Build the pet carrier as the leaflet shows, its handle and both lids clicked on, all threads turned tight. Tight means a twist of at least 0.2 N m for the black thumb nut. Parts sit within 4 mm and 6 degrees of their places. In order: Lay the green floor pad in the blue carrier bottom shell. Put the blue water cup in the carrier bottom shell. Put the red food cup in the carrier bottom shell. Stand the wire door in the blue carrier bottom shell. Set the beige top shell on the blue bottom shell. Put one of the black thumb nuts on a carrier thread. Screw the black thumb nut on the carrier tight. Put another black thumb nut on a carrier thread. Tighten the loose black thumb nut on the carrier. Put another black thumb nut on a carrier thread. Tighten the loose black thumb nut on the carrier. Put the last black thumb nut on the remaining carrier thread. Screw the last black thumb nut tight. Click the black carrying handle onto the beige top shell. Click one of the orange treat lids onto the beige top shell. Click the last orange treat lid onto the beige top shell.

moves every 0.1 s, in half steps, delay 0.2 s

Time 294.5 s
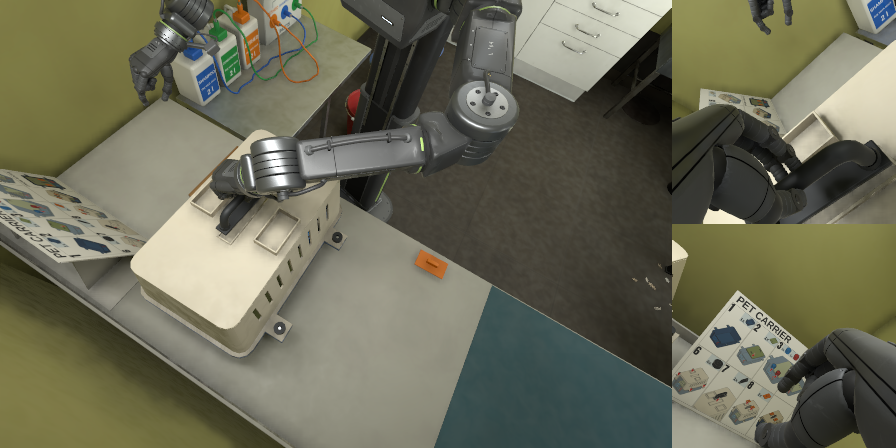C563 R418640390480595476439469427018t512518605i512561605m506537562r492534555l482533550e431604494 L471638332500600500587500451011t512474604i521450605m505449605r491464547l482465543e561586338

hold
hold
L498506502493496492500
L494514504489490485500
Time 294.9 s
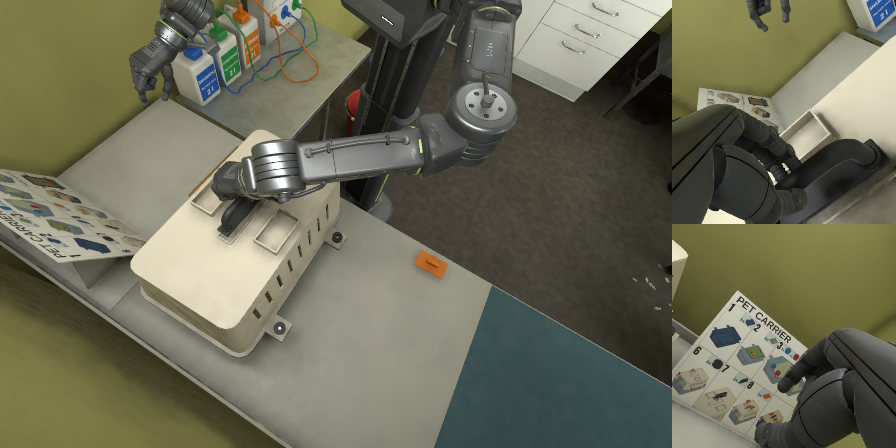C563 R418640390480595476439469427018t512518605i512561605m506537562r492534555l482533550e431604494 L471638332500600500587500451011t513473604i521450605m505450605r491464547l482465543e561586338

L494518504489490483500
L496518506493494486500
L500514504
L500510502
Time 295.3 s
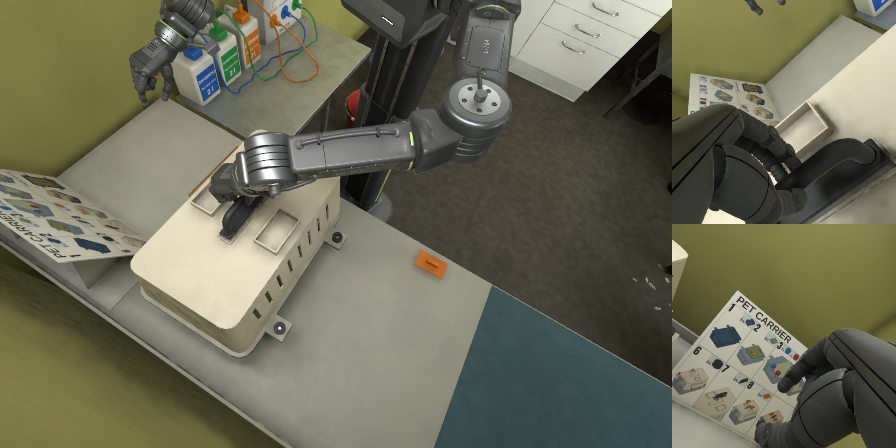C563 R417640390480595476439469427018t512518605i512561605m506537562r492534555l482533550e431604494 L470642332509599495589490455011t513473604i521450605m505450605r491464547l482465543e558585339

L500506500
L498502500
L496500500500500502500
L494500500500500504500t503484494i498507497
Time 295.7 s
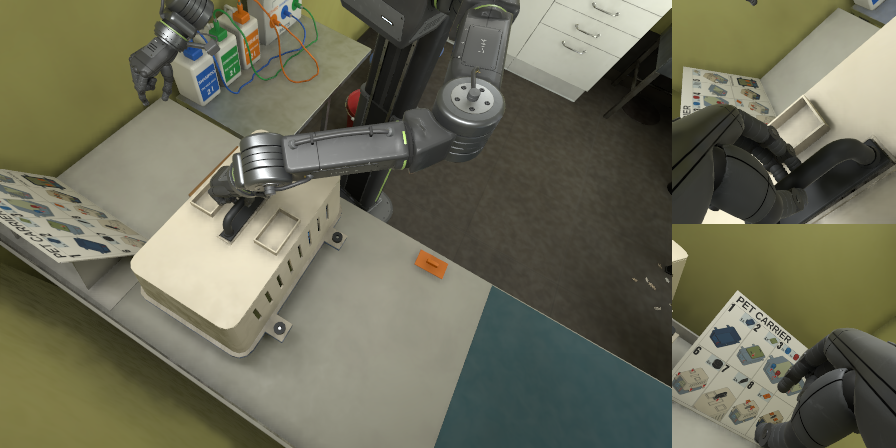C563 R418640390480595476439469427018t512518605i512561605m506537562r492534555l482533550e431604494 L470643332509599495589489455011t513473604i521450605m505450605r491464547l482465543e557586339

L498500498503500508500
L504502498503498510500
L510504497503498512500
L514504501503500510500
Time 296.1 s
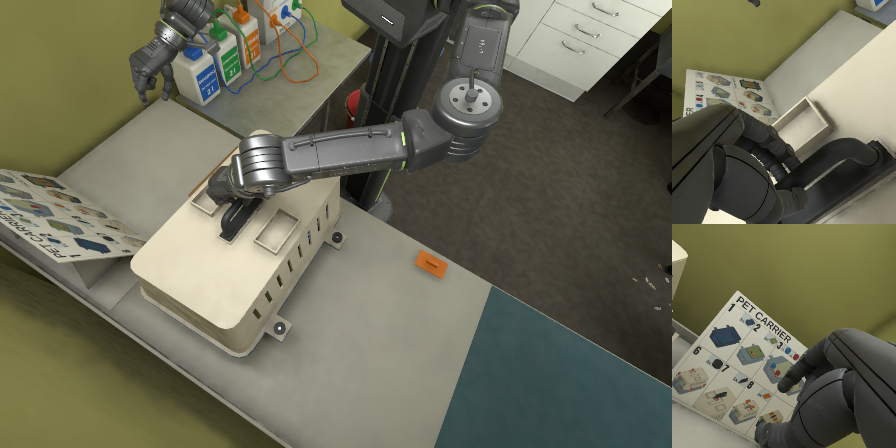C563 R418640390480595476439469427018t512518605i512561605m506537562r492534555l482533550e431604494 L469643332506600496589493455011t513473604i520450605m505449605r491464547l482465543e557587339

hold
hold
L504500502
hold
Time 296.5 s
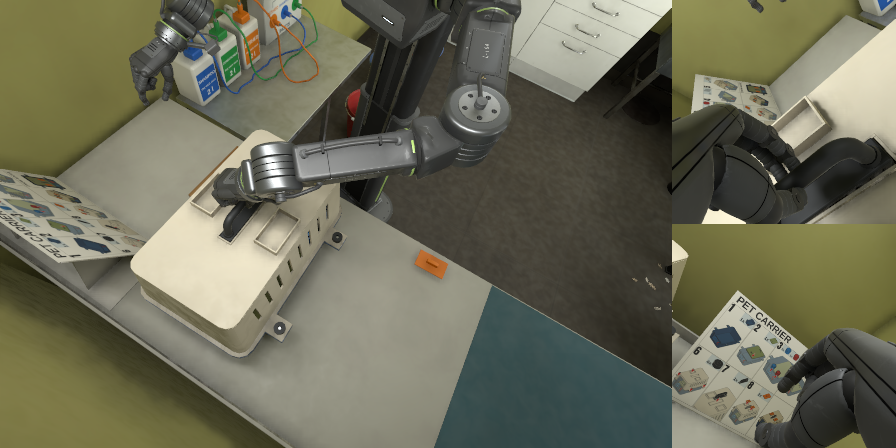C563 R418640390480595476439469427018t512518605i512561605m506537562r492534555l482533550e431604494 L470644332502600497589497455011t513473603i520450605m505449605r491464547l482465543e560588339

hold
Lt502492498i499504499m500504498
Lt500499500i500501500m500501500
Lt500501500i500499500m500499500
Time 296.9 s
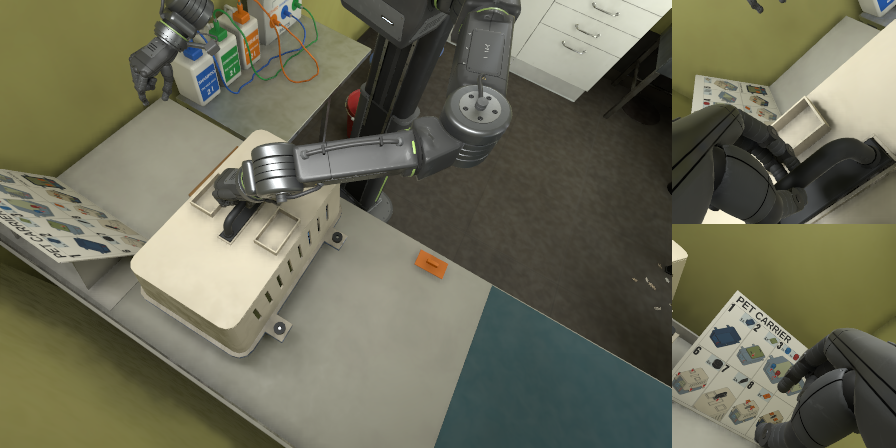C563 R418640390480595476439469427018t512518605i512561605m506537562r492534555l482533550e431604494 L471644332502600497589497455011t513473604i520450605m505449605r491464547l482465543e561588339

Lt500501500i500498500m500498500
hold
hold
L502496502
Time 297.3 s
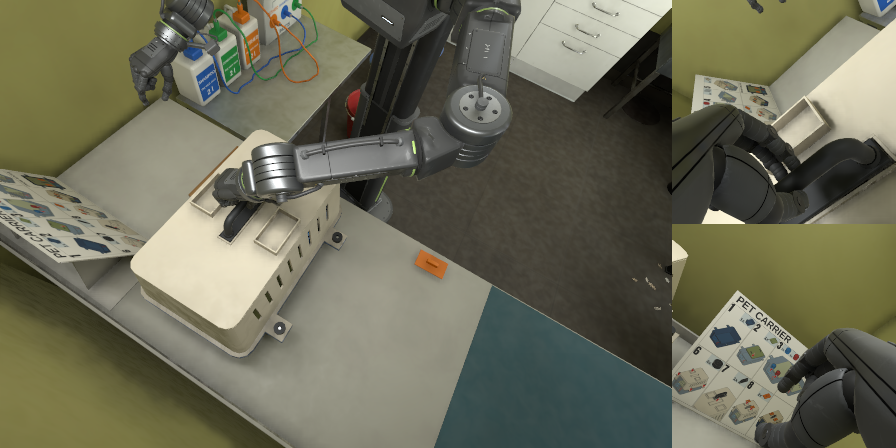C563 R418640390480595476439469427018t512518605i512561605m506537562r492534555l482533550e431604494 L471644332502600497589497455015t513475604i520448605m506447605r491464547l482465543e561588339

L502492502500502502500
L502484502502504502500
L504474502502508504500
L504472500504508504500
L504474500502508504500i500499500m500498500r500501503l500502502e496488500
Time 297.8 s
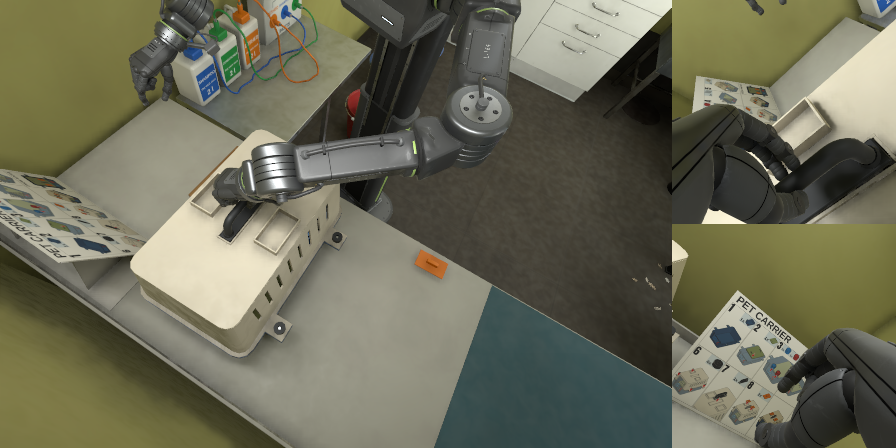C563 R418640390480595476439469427018t512518605i512561605m506537562r492534555l482533550e431604494 L471642332501600498588498453015t513475604i520447605m506447605r491464547l482465543e561588338

L504482500t500501500i500498500l500502505e494494500
Lr500502504l500500504e494494500
Lr500501504l501500502
Lr500501504l501500501
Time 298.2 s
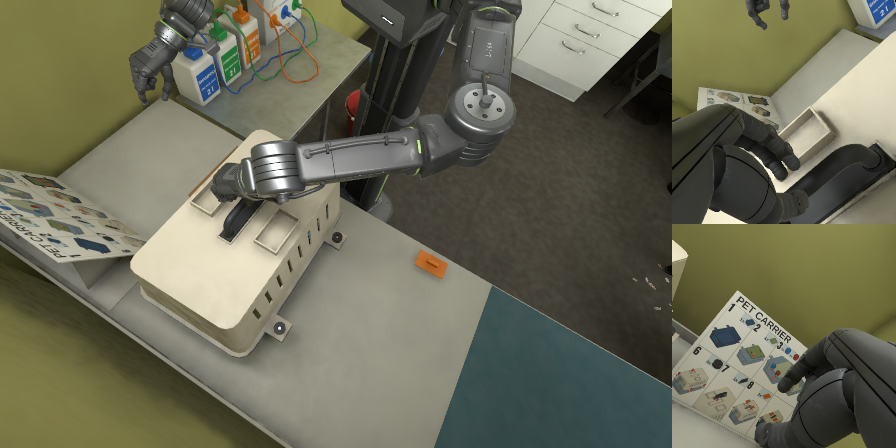C563 R418640390480595476439469427018t512518605i512561605m506537562r492534555l482533550e431604494 L471639332499600499587500450017t513476604i520446605m506445605r491465550l482467546e561586338

Lr500500504l500500501
Lr500500502l500500501
Lt500499501i500501501m500502501r500500502l500501502
Lt500497501i500504501m500504501r500500501
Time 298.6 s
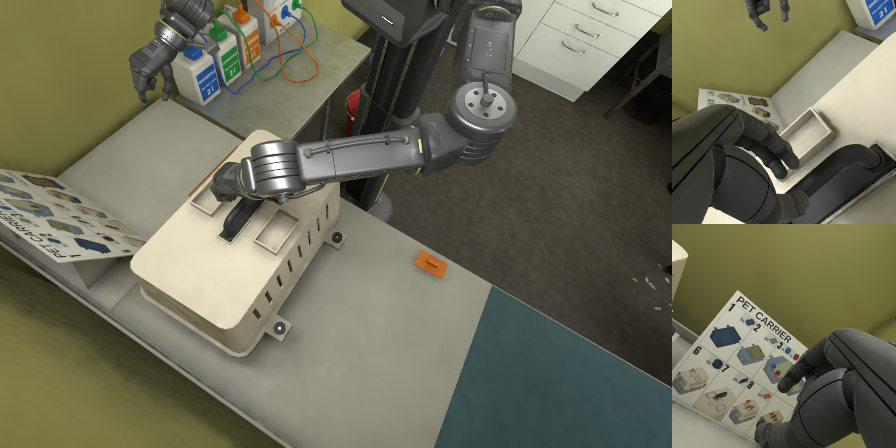C563 R418640390480595476439469427018t512518605i512561605m506537562r492534555l482533550e431604494 L471638332499600499587500450018t513476604i520446605m506445605r492466555l482467548e561586338

Lt500496500i500504500m500505500
Lt500495500i500507500m500506500
Lt500495500i500507500m500506500
Lt500496500i500506500m500506500
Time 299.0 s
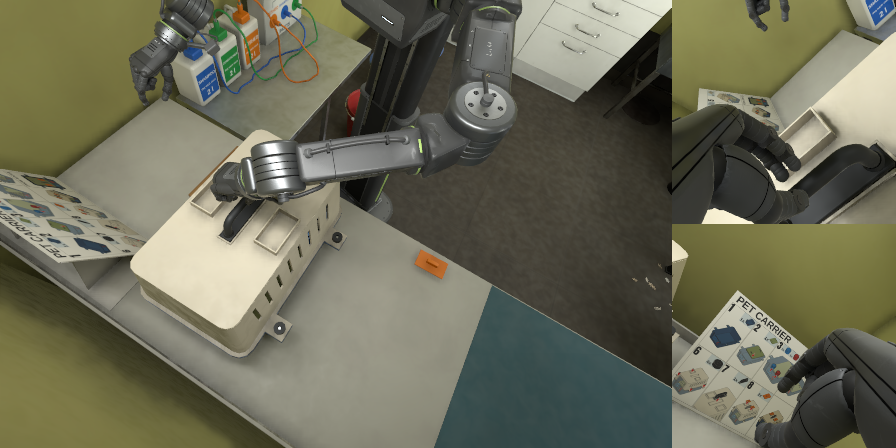C563 R418640390480595476439469427018t512518605i512561605m506537562r492534555l482533550e431604494 L471638332499600499587500450011t513473604i520449606m506449606r492466556l482468550e561586338

Lt500495500i500506499m500506499
Lt500495500
Lt500495500
L502500502t500496498i499502499m499502499
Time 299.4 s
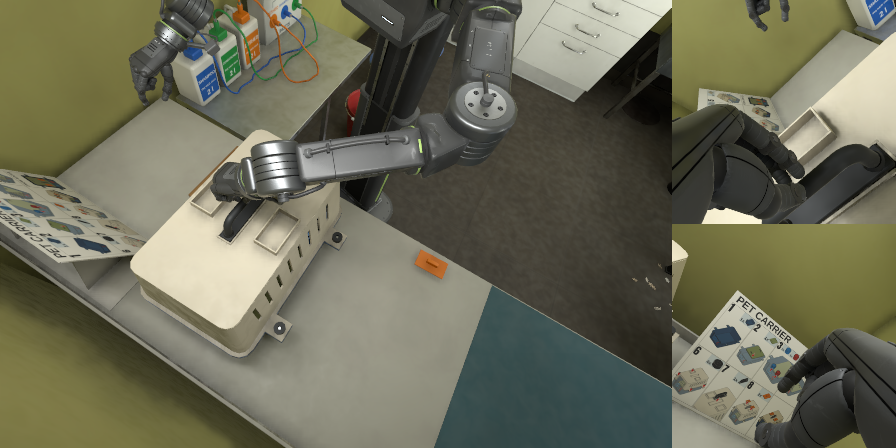C563 R418640390480595476439469427018t512518605i512561605m506537562r492534555l482533550e431604494 L471638332499600499587500450000t513467605i520457605m506457605r492466556l482468550e561586338

L502502502t502481491i497510496m499509495r500500498l501499499
L502506502t505467480i495517492m498517490l501499498
L502510504t504474486i496514494m498513493r500500497
L502512504t502484492i497509496m498508496l501500498
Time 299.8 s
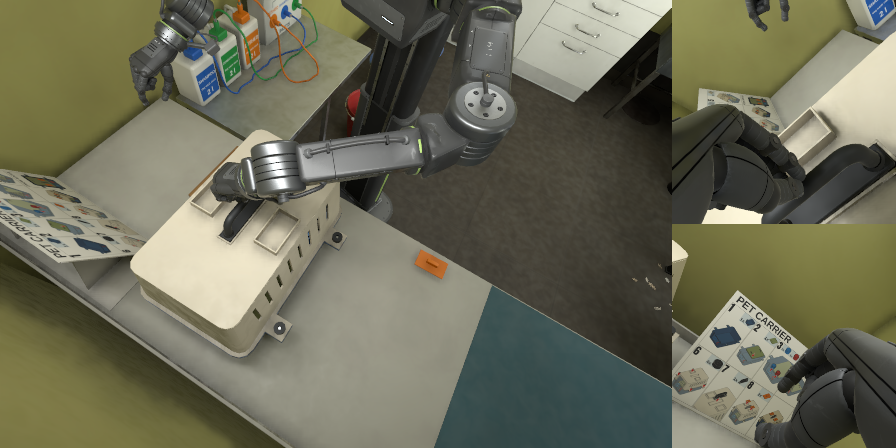C563 R418640390480595476439469427018t512518605i512561605m506537562r492534555l482533550e431604494 L471639332499600499587500450000t513463603i520459605m506459604r492466555l482467549e561586338

L502514502t501495497i499504498m499503498r500500498l500500498
L502514502t500502500i501500500m499499501r500500498l500500498
L502518502r500500498l500500498
L502522500r500500498l500499499
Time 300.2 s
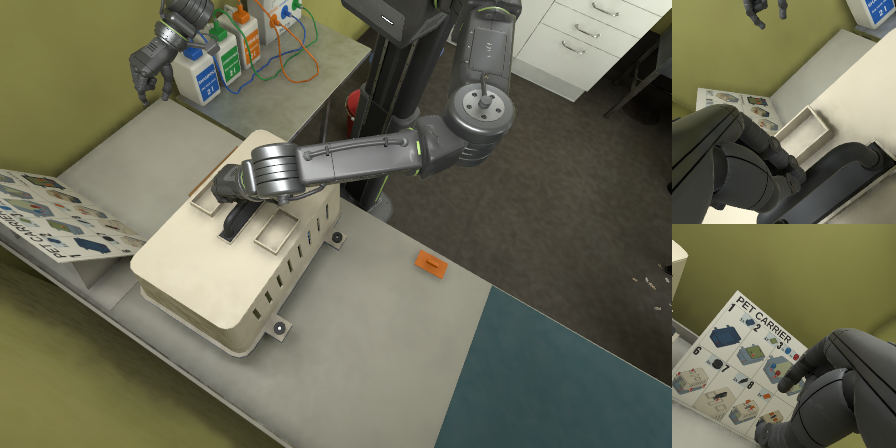C563 R418640390480595476439469427018t512518605i512561605m506537562r492534555l482533550e431604494 L471640332499600499587500450000t512463603i520460605m504460604r492466552l482467546e561587338

L504526500t500498499m500498501r500499499
L504530500
L506536498t502481491i498506497m499505497l500500501
L506540498t506465478i496513492m499512491
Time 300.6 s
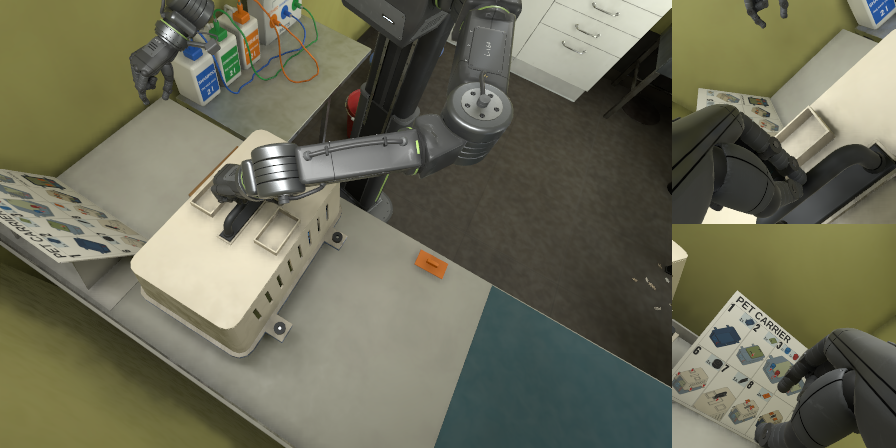C563 R418640391480595476439469427018t512518605i512561605m506537562r492534555l482533550e431604494 L470640332499600499587501450000t512466604i519462604m504462603r492466550l482466545e560588339

L500502496500500500500t505468481i496511493m500511493r500499499l500500499
Lt504473486i497509495m500506496
Lt504477489i498509496l500500499
Lt504475488i497510495m499507496
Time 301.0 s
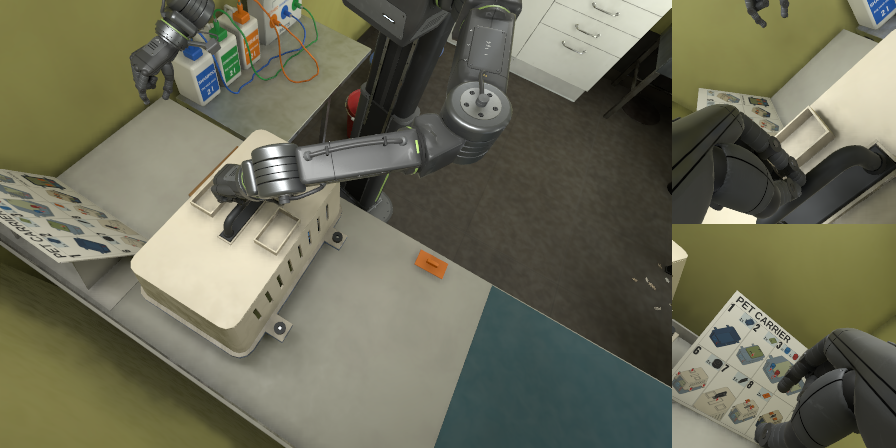C563 R418640390480595476439469427018t512518605i512561605m506537562r492534555l482533550e431604493 L470641332499600500587501450000t512464603i519461604m505463602r492465550l482466545e560588339

Lt503474487i498514494
Lt503473486i499515493m498508495
L502500504
L502492504t502484492i498504498m500501498r500500501l501500501
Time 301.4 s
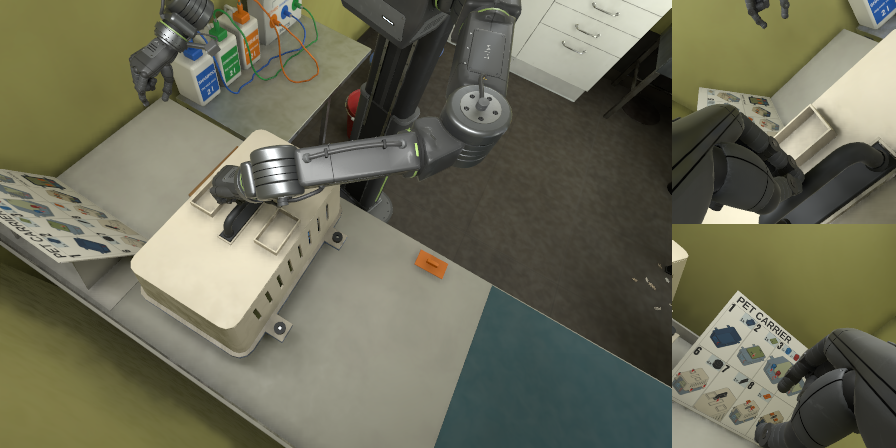C563 R418640390480595476440469427018t512518605i512561605m506537562r492534555l482533550e431604494 L470640331499600499587501451000t513463603i520461605m505463603r492465550l482466545e560588339

L504482506500498500500t501503499i501491501m501488502r500502503l501501503
L509468517500490500500t500517501i501481501m502481502r500501503
L516458533500480498500t499519502i501483500m500480503
L528462560500460500500i500488500r500500502l500500501e551456488
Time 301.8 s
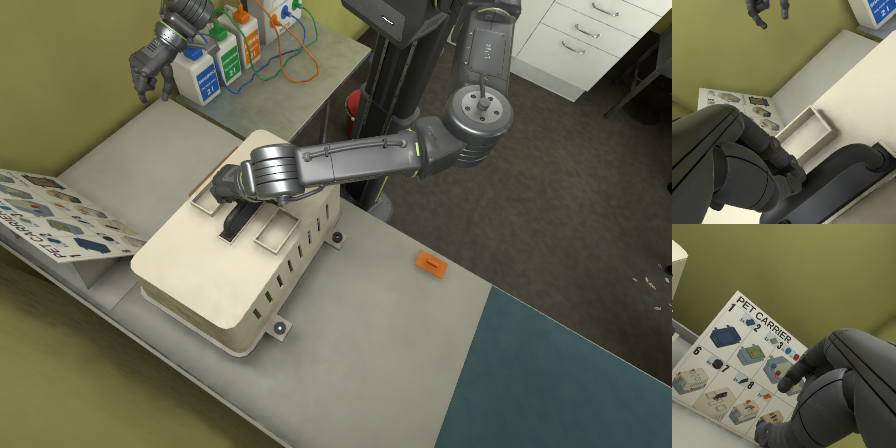C563 R417640390480595476439469427018t512518605i512561605m506537562r492534555l482533550e431604494 L470639332499600500587501451000t514462602i520455606m506458603r492466551l482467546e562587338

L536474586500442500500l500500501e559448490
L544496609502428502500t500503500r500500502l500500501e558448494
R502500502 L545512623504420504500r500500502l500500501e540472497
L547528633504416504500l500500501
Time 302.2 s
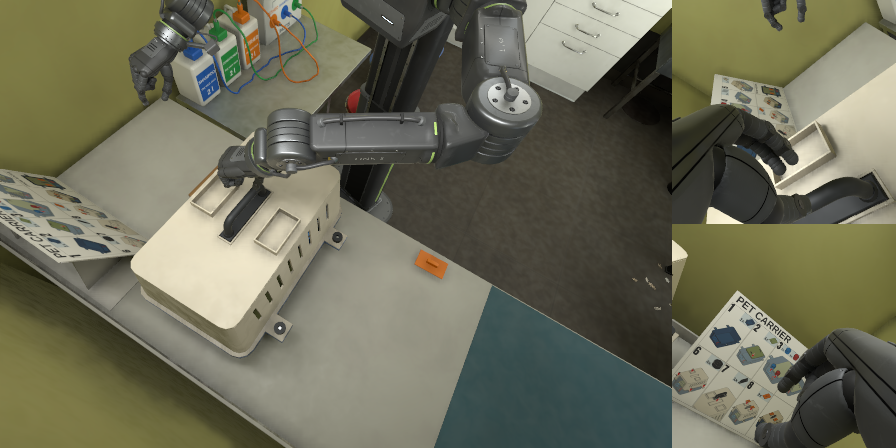C563 R418640390480595476439469427018t512518605i512561605m506537562r492534555l482533550e432604494 L474634341500600498596499473027t513480605i520441606m506440605r492466554l482467548e571578336

L545534635502412506500l500500501
L543540633500410506500l500500501
L541540631499408508500e410542510
Re500500498 L537540632501412508500e356484530
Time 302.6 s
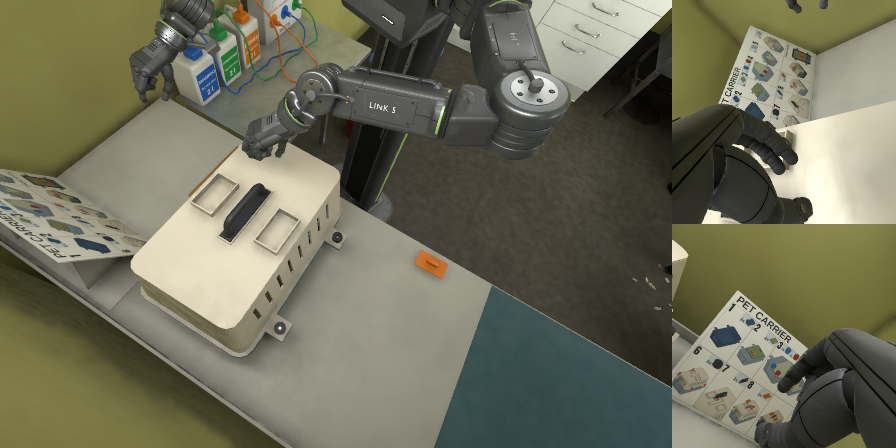C563 R418640390480595476439469427018t512518605i512561605m506537562r492534555l482533550e431604494 L483640366500600499596500527028t513481604i520441606m505440605r492466555l482467549e571581336

L537542626500418506500e297392574
L535556604496428504500e274354618
L533578578494436500500e289386643
L528604550494452500500e336468629
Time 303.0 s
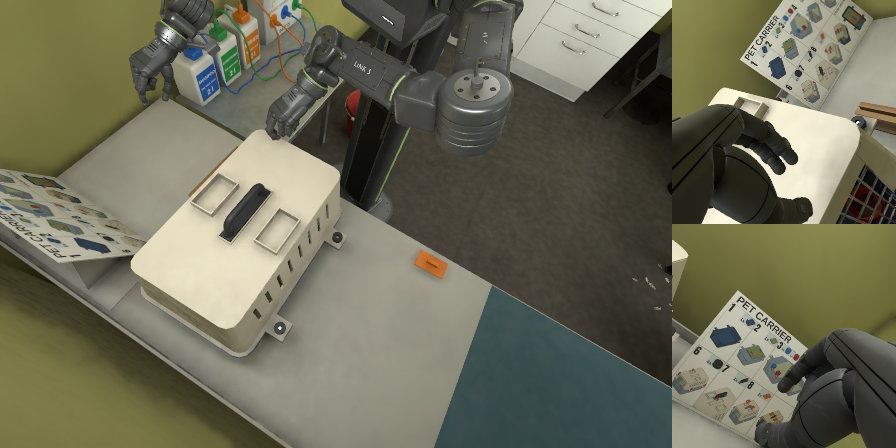C563 R418640390480595476439469427018t512518605i512561605m506537562r492534555l482533550e431604494 L489648387496600499574503567028t513481604i520441606m505440605r492466555l482467550e543571345

L518626529496470500500e386546594
L511642511e431596553
Re500500498 L506650502e466630526
L504656500500498500500e491646513
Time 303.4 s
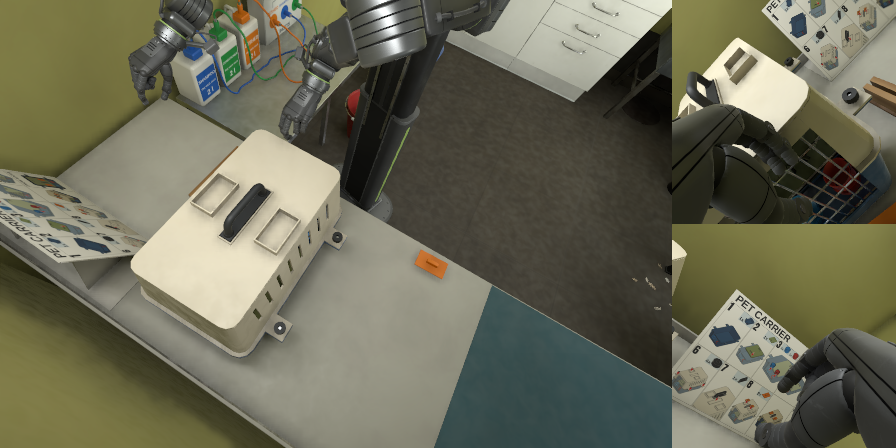C563 R417640391480595476439469427018t512518605i512561605m506537562r492534555l482533550e431604494 L492664394497600496558505581028t513481604i520441606m505440605r492466555l482467550e521572363

L504656502e514658505
L504652502e538660499
L504642502e558660500
L506618498e562634502
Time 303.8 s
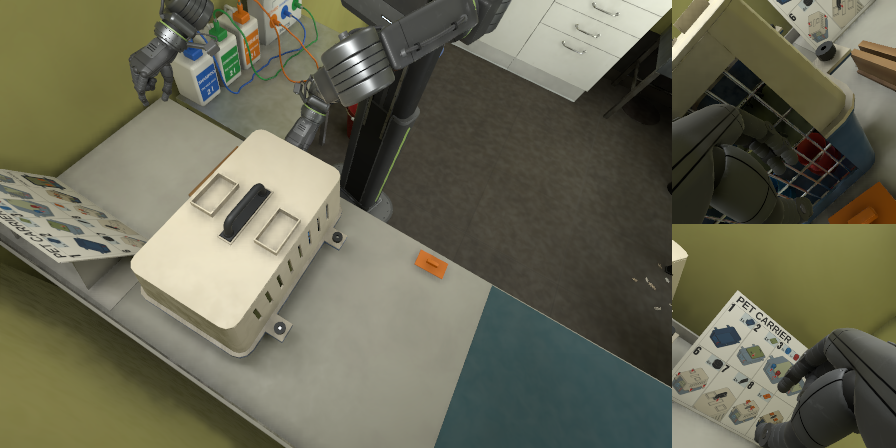C563 R417640390480595476439469427018t512518605i512561605m506537562r492534555l482533550e431604494 L492690394497600496557505582028t513481604i520441606m505440605r492466555l482467550e521597365

L506590498e556602502
L506556496e540564503
Le524534500
hold
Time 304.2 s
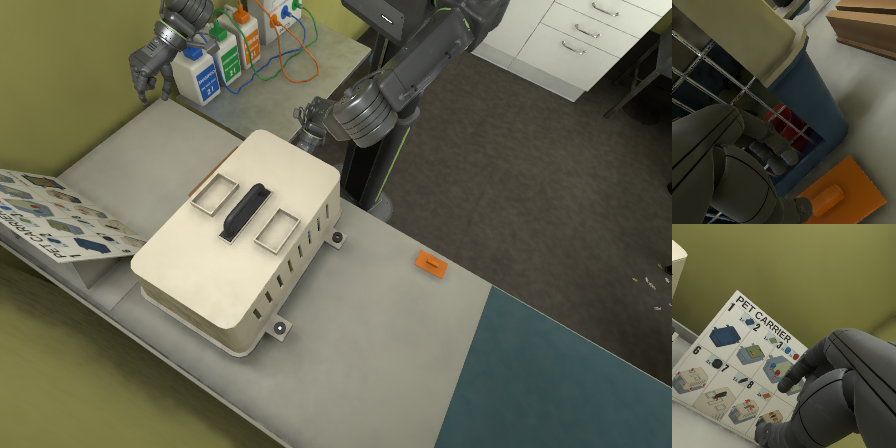C563 R418640390480595476439469427018t512518605i512561605m506537562r492534555l482533550e431604494 L492709394497600496557505582028t513481604i520441606m505440605r492466555l482467550e530616365

hold
hold
hold
hold
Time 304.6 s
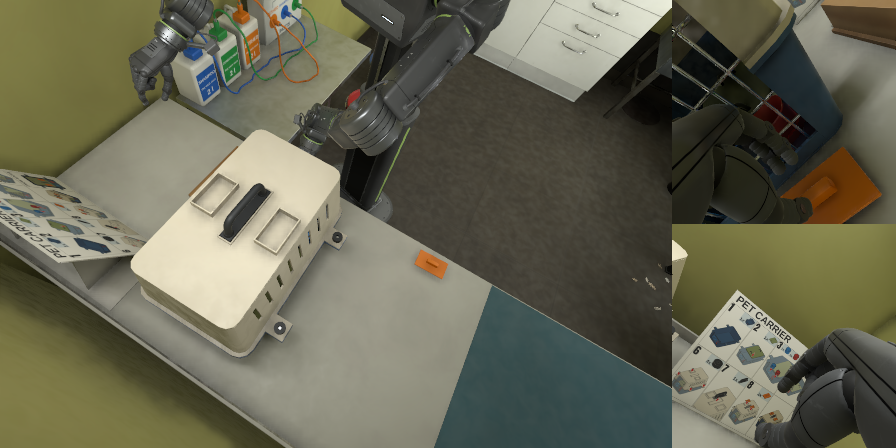C563 R417640390480595476439469427018t512518605i512561605m506537562r492534555l482533550e431604494 L492711394497600496557505582028t513481604i520441606m505440605r492466555l482467550e531618365

hold
hold
L504500498
hold
hold
L502498500
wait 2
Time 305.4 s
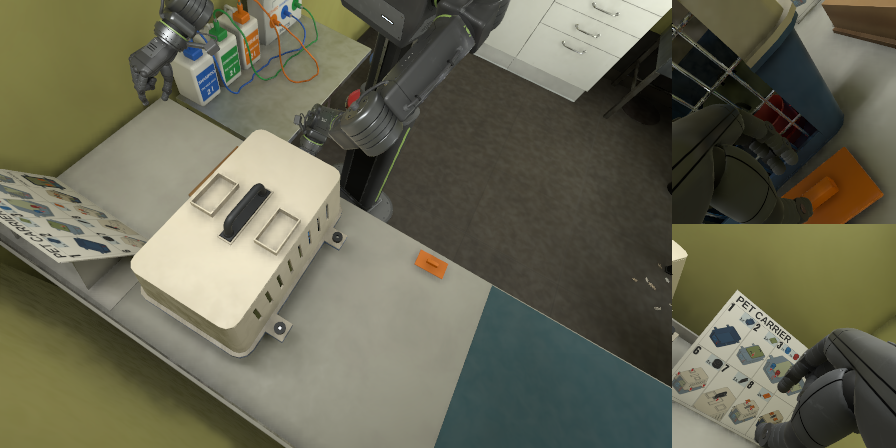C563 R417640390480595476439469427018t512518605i512561605m506537562r492534555l482533550e431604494 L493711393497600496557505582028t513481604i520441606m505440605r492466555l482467550e531618365

L502510500
L502524500e513524507
L502538500e523540512
L502544500e529548514
L502540500e527544514
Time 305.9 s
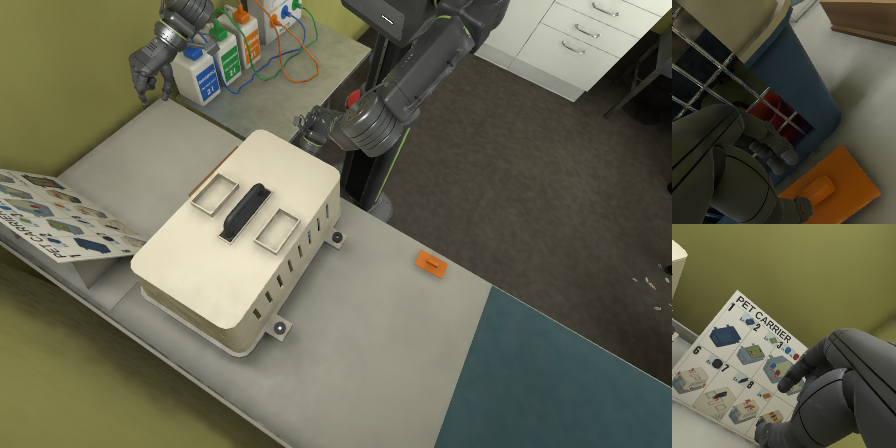C563 R417640390480595476439469427018t512518605i512561605m506537562r492534555l482533550e431604494 L492714393497600496557505582028t513481604i520441606m505440605r492466555l482467550e533621366

L502528500e523534510
L502516500500500500500
hold
hold
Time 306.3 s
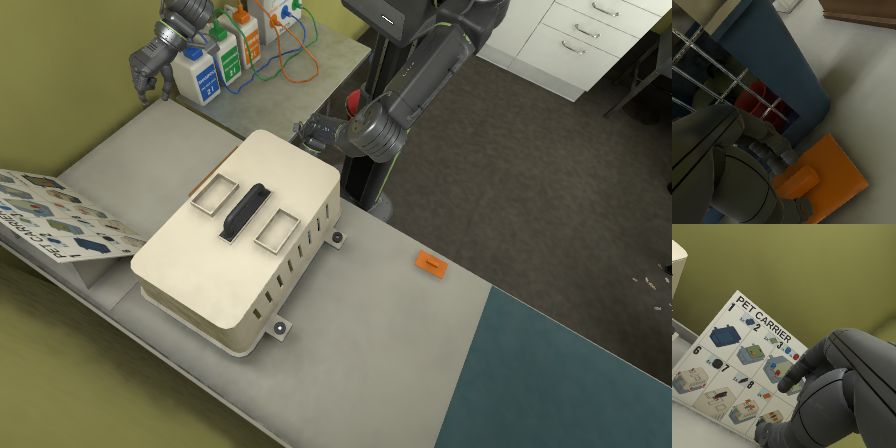C563 R417640390480595476439469427018t512518605i512561605m506537562r492534555l482533550e431604494 L492720393497600496557505582028t513481604i520441606m505440605r492466555l482467550e537627367

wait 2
Lt500495500i500506500m500505500
hold
Lt500495500i500506500m500505500
Lt500496500i500506500m500506500
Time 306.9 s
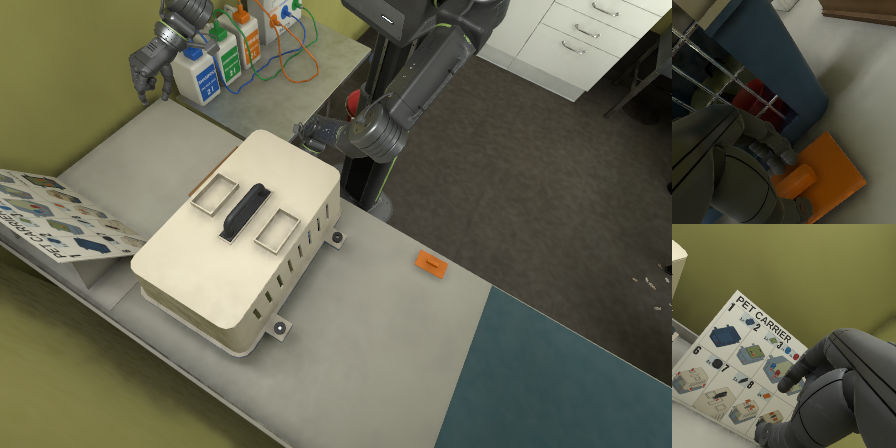C563 R417640390480595476439469427018t512518605i512561605m506537562r492534555l482533550e431604494 L492720393497600496557505582023t513479605i520443606m505442605r492466555l482467550e537627368

Lt500496500i500506500m500505500
Lt500496500i500506500m500506500
Lt500495500m500505500
Lt500498499i499503499m500501499
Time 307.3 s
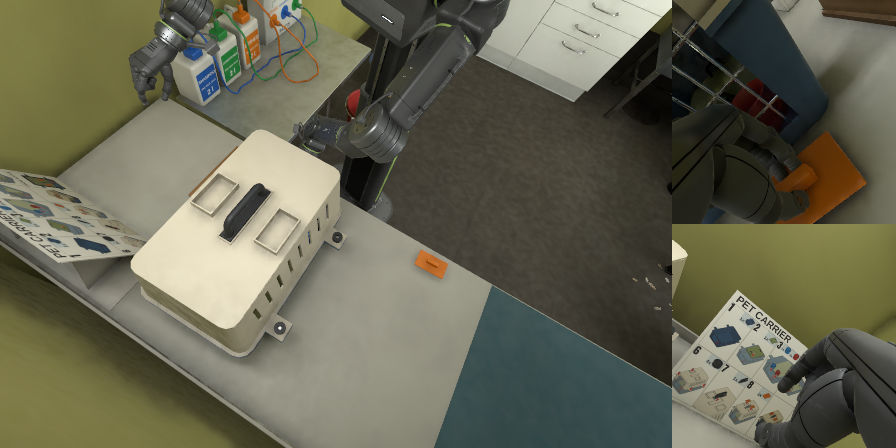C563 R417640390480595476439469427018t512518605i512561605m506537562r492534555l482533550e431604494 L492720393497600496557505582011t513474605i521451606m505450606r492466555l482467550e537627368

Lt501494498i499504498m500502498r500500499
Lt501489496i498506497m499504497r500500497l500500498
L502494500t501488496l501500498
L502482500t501488496i499506498m500505498e507498491
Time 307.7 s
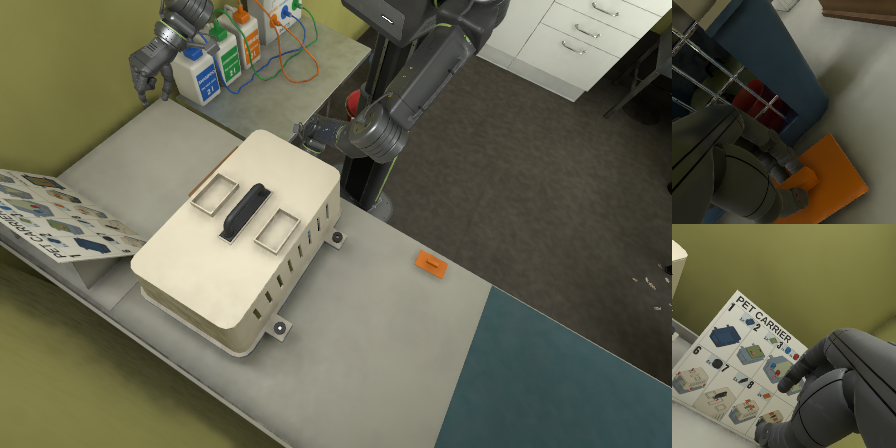C563 R417640390480595476439469427018t512518605i512561605m506537562r492534555l482533550e431604494 L492720393497600496557505582008t513473604i520452605m505451605r492466554l482467549e537627368

L502460500i499507498r500500498l501499498e507486479
L502432502m500505498r500500498e474448474
L500400502r500500498l500500498e426390479
L502374502r500500498l500500498e397344491
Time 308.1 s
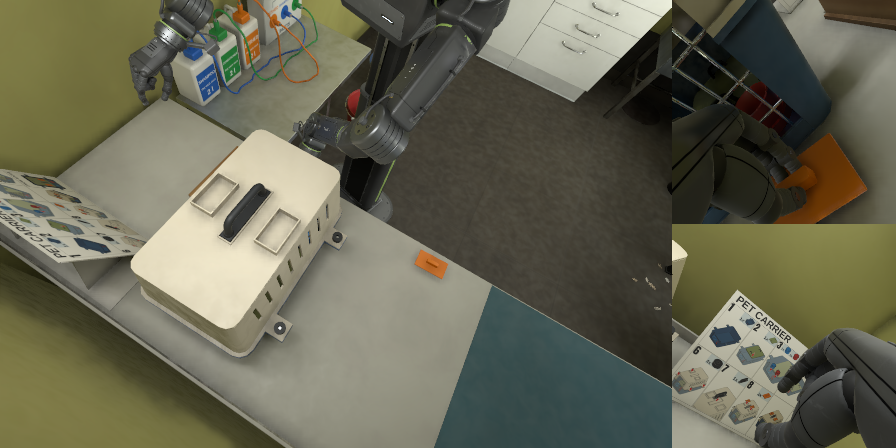C563 R417640390480595476439469427018t512518605i512561605m506537562r492534555l482533550e431604494 L492716394497600496557505582007t512472604i520452606m506451605r492466552l483466547e537625365

L504356498e402322501
L506348496t502489497r500500498l500500498e424322507
L506344498e450326507
Re500500496 L506342498e476336504
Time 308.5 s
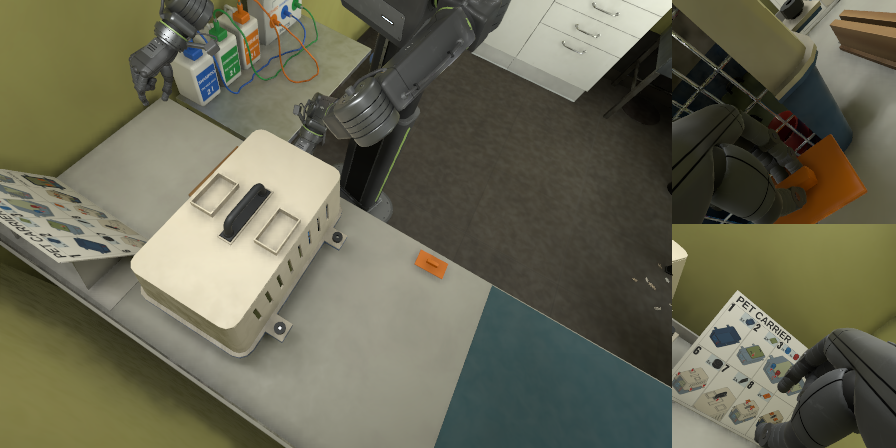C563 R417640390480595476439469427018t512518605i512561605m506537562r492534555l482533550e431604494 L492696394496600496557505582007t512472604i520452606m505451605r492466550l482466545e522598363

L506340500r499499499l500499499e500342498
L504340500e520354495
L502346496500502498500e538362491
L495352490500508498500e555370486
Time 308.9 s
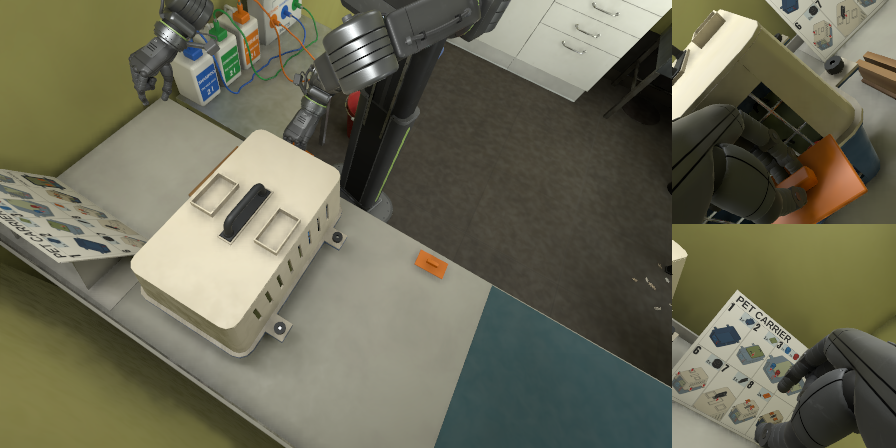C563 R417640390480595476439469427018t512518605i512561605m506537562r492534555l482533550e431604494 L492670394497600496557505582008t512472604i520453606m505451605r492466548l482466543e520572363

L484368475500522500500r500499499e575382479
L469390452500540500500e596398465
L451414429500558500500e616434444
L438432410500574500500e633480423
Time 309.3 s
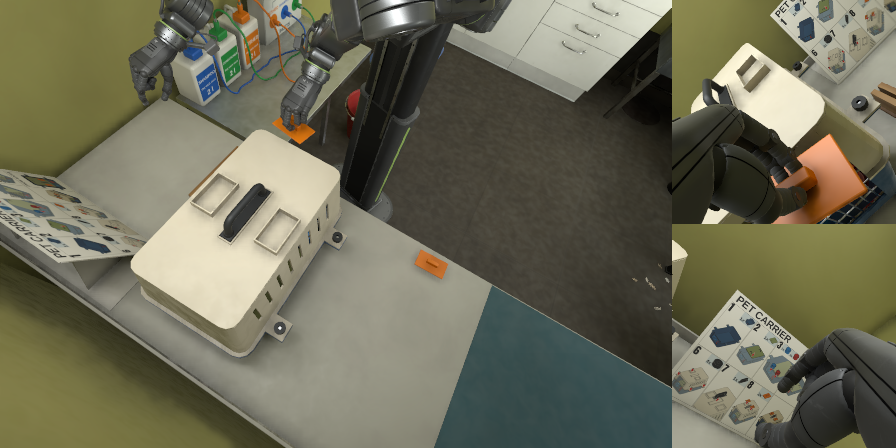C563 R417640390480595476439469427018t512518605i512561605m506537562r492534555l482533550e431604494 L490647391497600496562505578007t512472604i520453606m505451605r491465548l482465543e531551360

L429444397500584500500e637518416
L426452389500588500500e619534430
L428458391500586502500e587534452
L435468402500578504500e548526473
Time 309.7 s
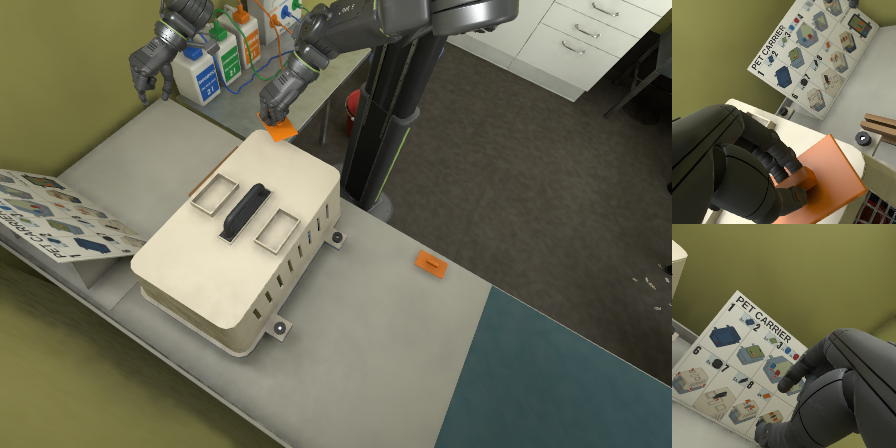C563 R417640390480595476439469427018t512518605i512561605m506537562r492534555l482533550e431604494 L480636377498600498589503546008t512472604i520453606m505451605r491465547l482465543e552550348

L440474414500570504500e517524485
L440488420500564506500e499554480
L438500420498564506500e490604471
L440518418500564504500e478636473
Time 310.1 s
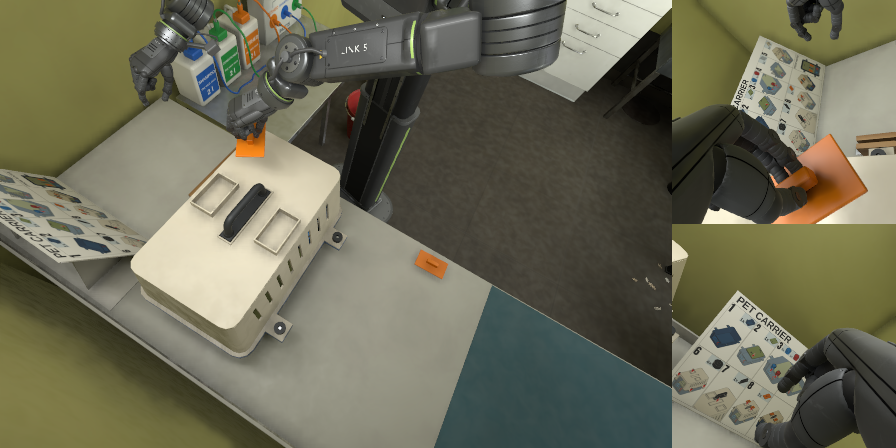C563 R418640390480595476439469427018t512518605i512561605m506537562r492534555l482533550e431604494 L467630359497600500600503499007t512472604i520453606m505451605r491465547l482465543e558555344

L446538419500564502500
L453556427502562502500
L464558448502548504500
L478550469500534504500
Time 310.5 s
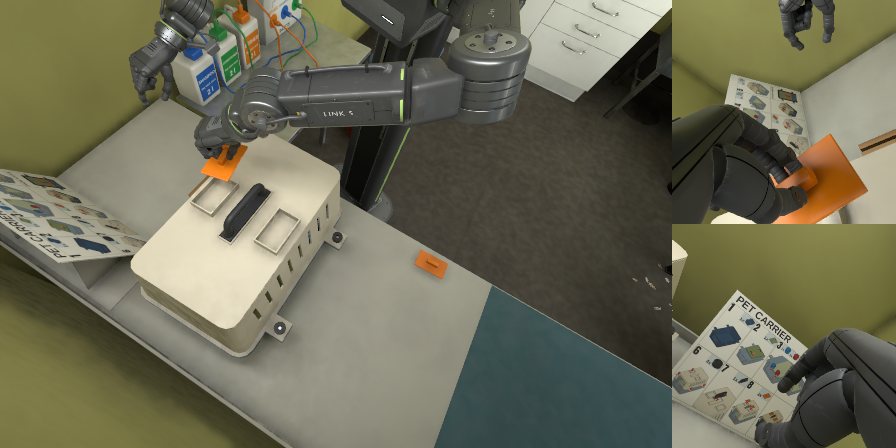C563 R418640390480595476439469427018t512518605i512561605m506537562r492534555l482533550e431604494 L458634347497600501595503468007t512472604i520453606m505451605r491465547l482465543e552576341

L491532489m500504498r500499499
hold
L502504500
hold
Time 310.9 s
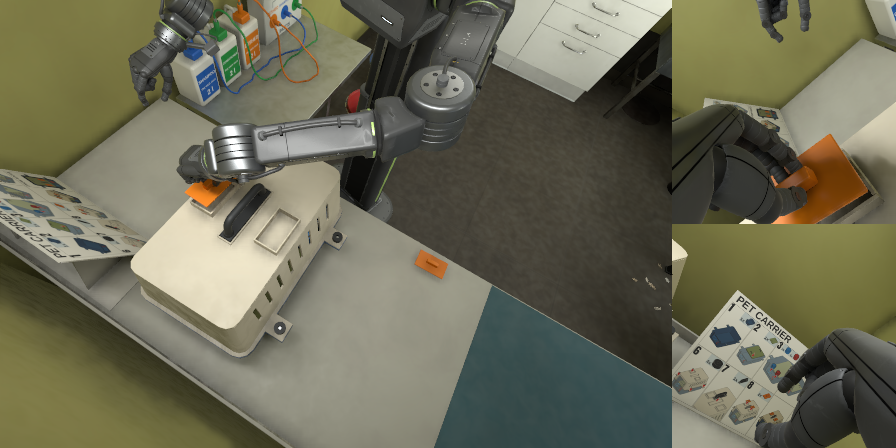C563 R417640390480595476439469427018t512518605i512561605m506537562r492534555l482533550e431604494 L454642341496600503587505451007t512472604i520453606m506451605r491464547l482465543e546585343

hold
hold
hold
hold
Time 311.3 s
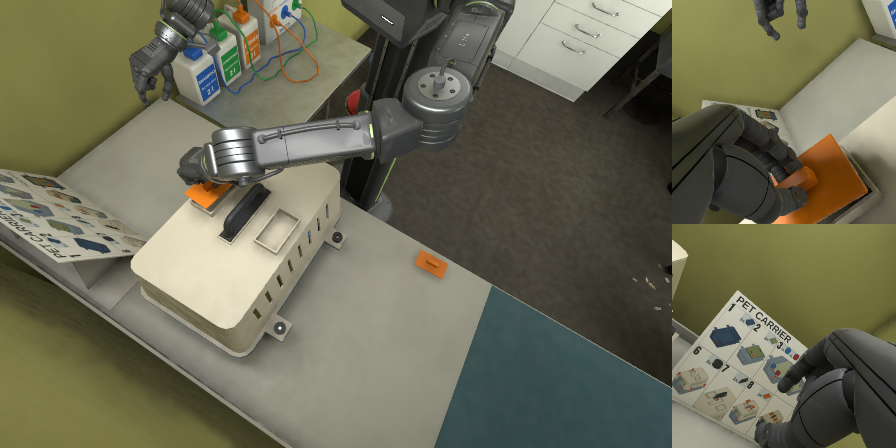C563 R418640390480595476439469427018t512518605i512561605m506537562r492534555l482533550e431604494 L454642341495600502587505451008t512472604i520453606m506451605r492464547l482465543e546586343

L504498504
hold
hold
hold
L502500502502498498500
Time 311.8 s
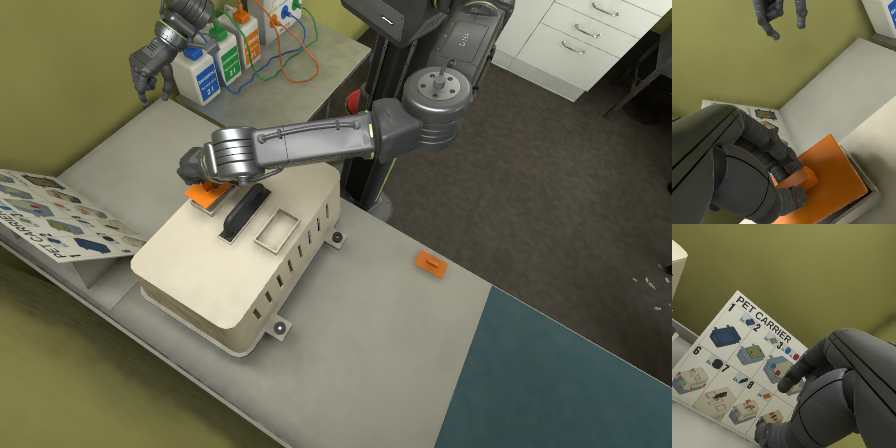C563 R418640390480595476439469427018t512518605i512561605m506537562r492534555l482533550e431604494 L454642341495600502587505451008t512472604i520453606m506451605r492464547l482465543e546585343

L502504502502494498500
L502510504504490496500
L502516504504488496500
L502518502
L502518502
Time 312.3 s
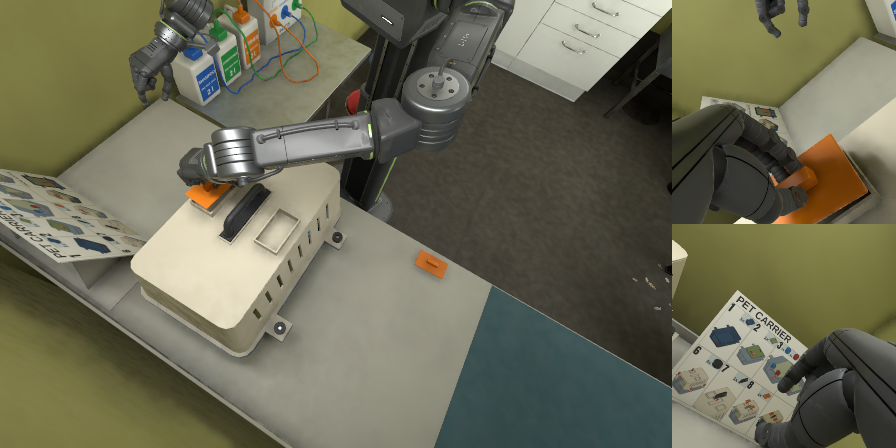C563 R418640390480595476439469427018t512518605i512561605m506537562r492534555l482533550e431604494 L454644342497600504589504455008t512472604i520453606m506451605r492464547l482465543e546586343

L502516502500498500500t503488496m499504499
L502512502
hold
hold
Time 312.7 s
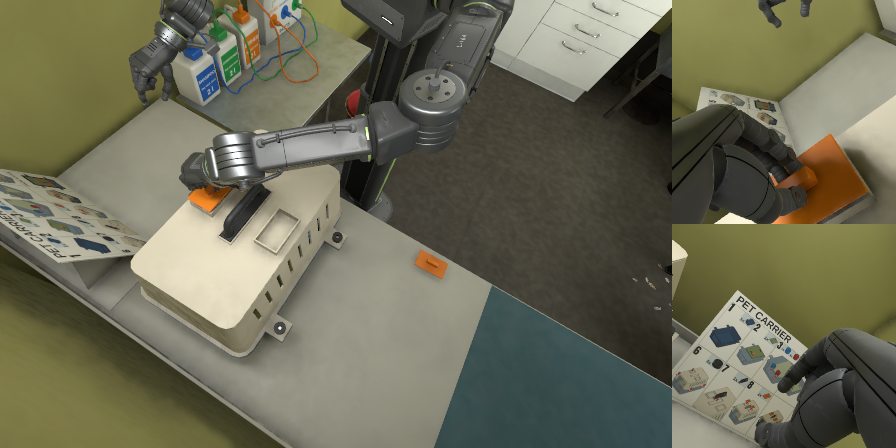C563 R417640390480595476439469427018t512518605i512561605m506537562r492534555l482533550e431604494 L454647342498600504590504457007t513472604i520452606m505451605r492464547l482465543e545587344

hold
hold
hold
hold
hold
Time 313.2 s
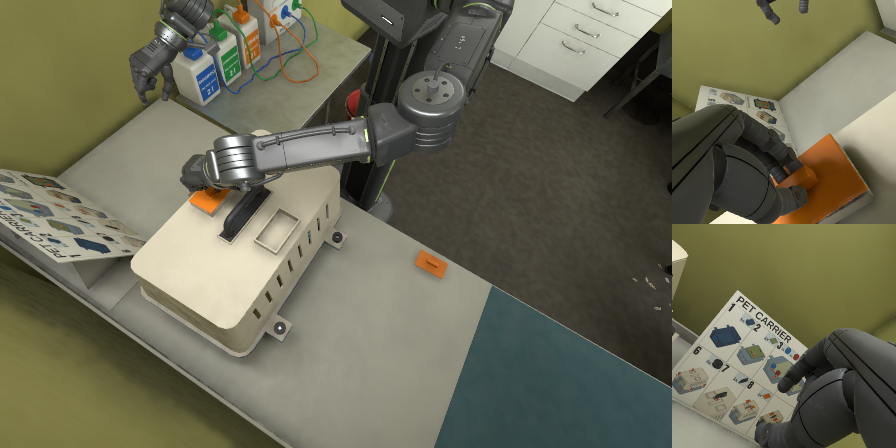C563 R418640390480595476439469427018t512518605i512561605m506537562r492534555l482533550e431604494 L454647342498600504590504457007t513472604i520452606m505451605r492464547l482465543e545588344

hold
L502500502
L502504502
L504506502
L504510502
L504512502
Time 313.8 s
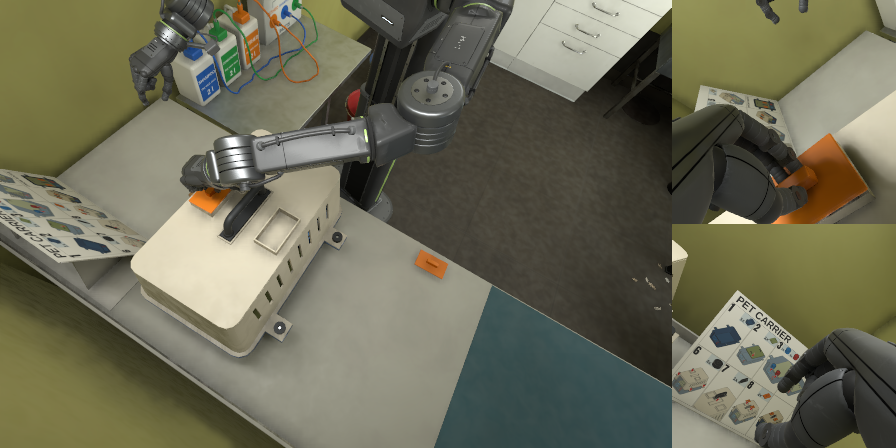C563 R418640390480595476439469427018t512518605i512561605m506537562r492534555l482533550e431604494 L454648342498600504590504457007t513472604i520452606m505451605r492464547l482465543e545588344

L502516502
L502518502t501489496m500503499
L502522502
L502524502
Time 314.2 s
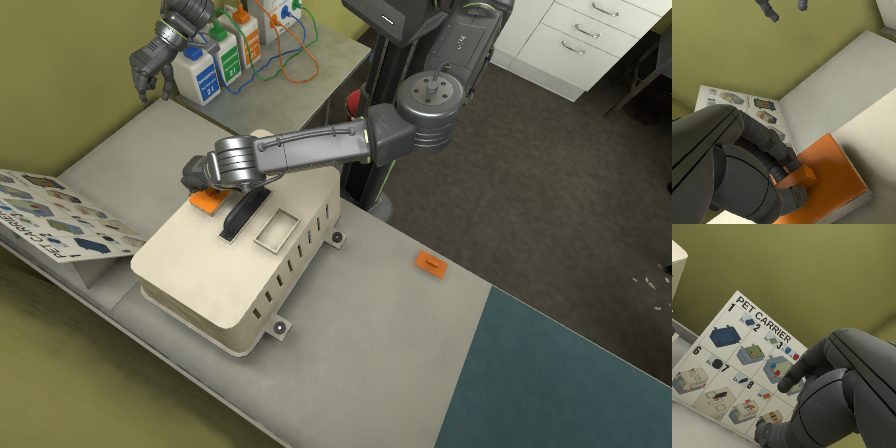C563 R418640391480595476439469427018t512518605i512561605m506537562r492534555l482533550e431604494 L454648342497600504590504457007t513472604i520453606m505451605r492464547l482465543e545589344

L502528500
L502530500t501489497m500505498
L502536500e494512506
L502540500
